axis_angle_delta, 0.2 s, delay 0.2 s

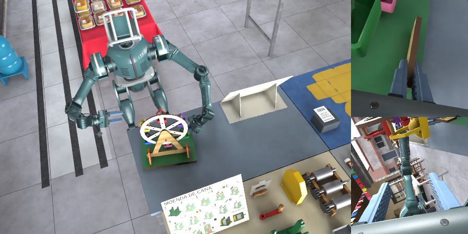R 489 -171 327, -2 96 -26, -11 -26 -96, 60. L 548 186 54, -15 -69 -71, -98 22 -1, 8. Base. Camera 1599 -92 1631, -60 13 -79, 32 94 -9

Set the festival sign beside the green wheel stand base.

right position: 0.0 0.0 0.0
left gripper: 3.1
base: 0.0 0.0 0.0
